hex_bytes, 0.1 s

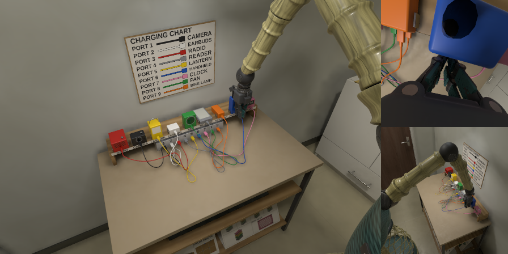R 231 740 974, -1 100 3, 91 -1 41, 9. Base. Camera 852, -4 64 76, 100 5 0

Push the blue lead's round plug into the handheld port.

81D7FB806800800800FFF800800800
